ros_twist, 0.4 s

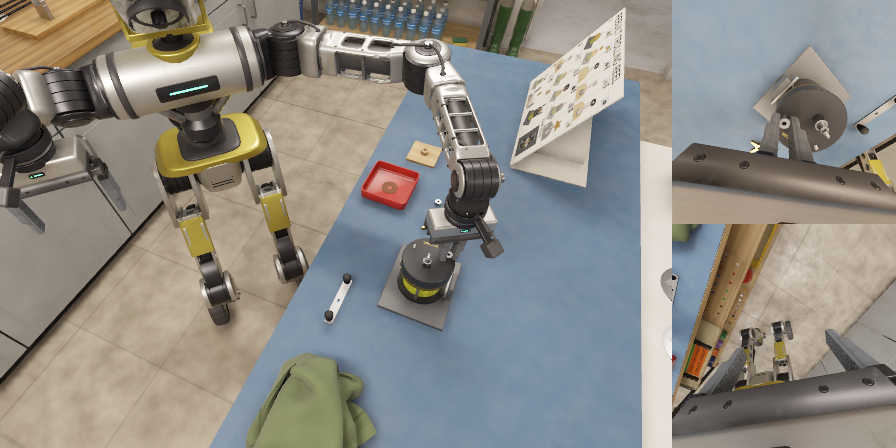R 344 -211 309, 0 0 -100, 0 -100 0, 110. L 530 376 121, 0 0 -100, -24 -97 0, 13. Base. Camera 862 25 793, -57 21 -79, 36 93 -2

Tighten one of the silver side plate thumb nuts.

right_twist: {linear: {x: 0.000, y: 0.000, z: 0.000}, angular: {x: 0.00, y: 0.00, z: 0.00}}
right_gripper: {position: 0.110}
left_twist: {linear: {x: 0.003, y: 0.002, z: 0.000}, angular: {x: 0.00, y: 0.00, z: -2.11}}
left_gripper: {position: 0.008}
cmd_vel: {linear: {x: 0.000, y: 0.000}, angular: {z: 0.000}}
